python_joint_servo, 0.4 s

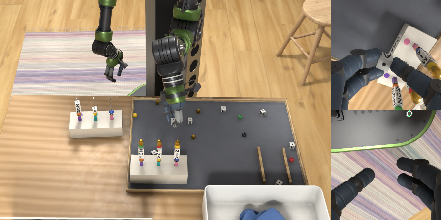R joints -20 -12 37 14 -64 10, 73 -199 505, 0 -1 -100, 100 0 0, 27, tips 0 -23 145, 12 22 147, -12 22 147. L joints 26 10 114 -21 -89 -153, 484 463 1004, 0 1 -100, 51 86 1, 7, tips 0 13 145, 12 -13 147, -12 -9 145. Torso joints 684. Base. Camera 1283 1043 2102, -54 -42 -73, -63 78 2
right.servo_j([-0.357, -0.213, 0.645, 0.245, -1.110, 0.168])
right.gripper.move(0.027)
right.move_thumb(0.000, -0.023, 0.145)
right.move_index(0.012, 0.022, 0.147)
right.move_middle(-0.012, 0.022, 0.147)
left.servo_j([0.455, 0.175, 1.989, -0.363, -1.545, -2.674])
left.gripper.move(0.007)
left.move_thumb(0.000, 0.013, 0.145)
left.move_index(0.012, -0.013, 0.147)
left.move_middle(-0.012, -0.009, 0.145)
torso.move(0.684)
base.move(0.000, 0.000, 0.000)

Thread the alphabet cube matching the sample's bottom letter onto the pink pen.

right.servo_j([-0.355, -0.213, 0.645, 0.245, -1.110, 0.167])
right.move_thumb(0.000, -0.023, 0.146)
right.move_index(0.012, 0.021, 0.147)
right.move_middle(-0.012, 0.021, 0.147)
left.servo_j([0.176, 0.169, 2.040, -0.543, -1.711, -2.438])
left.gripper.move(0.000)
left.move_thumb(0.000, 0.007, 0.143)
left.move_index(0.012, -0.004, 0.143)
left.move_middle(-0.012, -0.008, 0.144)
